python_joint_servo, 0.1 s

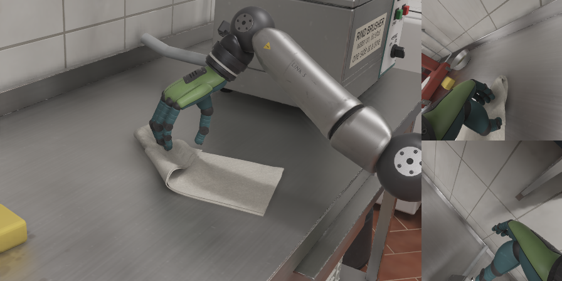R joints 98 16 -68 73 -120 93 -130, 663 -40 1239, 0 0 -100, 100 2 0, 96, tips 15 -12 123, 21 106 124, 4 106 125, -13 107 122, -28 104 102. L joints 25 27 -24 105 7 -93 51, 567 267 890, -1 0 -100, -88 -47 1, 42, tips 15 -18 124, 21 -76 125, 4 -75 126, -12 -76 121, -28 -78 109. Camera 288 1147 1313, 23 -88 -42, -96 -28 7
right.servo_j([1.706, 0.277, -1.189, 1.280, -2.097, 1.619, -2.266])
right.gripper.move(0.096)
right.move_thumb(0.015, -0.012, 0.123)
right.move_index(0.021, 0.106, 0.124)
right.move_middle(0.004, 0.106, 0.125)
right.move_ring(-0.013, 0.107, 0.122)
right.move_little(-0.028, 0.104, 0.102)
left.servo_j([0.437, 0.474, -0.414, 1.827, 0.117, -1.630, 0.883])
left.gripper.move(0.042)
left.move_thumb(0.015, -0.018, 0.124)
left.move_index(0.021, -0.076, 0.125)
left.move_middle(0.004, -0.075, 0.126)
left.move_ring(-0.012, -0.076, 0.121)
left.move_little(-0.028, -0.078, 0.109)

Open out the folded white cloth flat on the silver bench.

left.servo_j([0.423, 0.474, -0.415, 1.818, 0.114, -1.603, 0.883])
left.move_little(-0.028, -0.077, 0.109)
